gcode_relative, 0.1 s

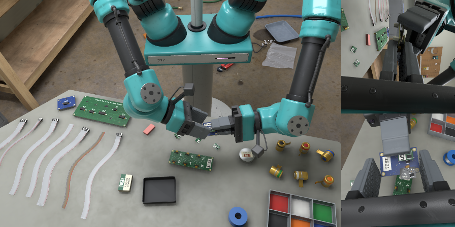R 651 13 165, 6 87 -49, 95 9 29, 59. L 651 51 153, 10 -99 -7, -28 -9 96, 8. Camera 1104 1 817, -60 -10 -79, -5 99 -9

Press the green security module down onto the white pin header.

T1 G91 G1 X0.0 Y0.0 Z0.0 A0.0 B0.0 C0.0 S49.4
T2 G91 G1 X0.0 Y0.0 Z0.0 A0.0 B0.0 C0.0 S0.0
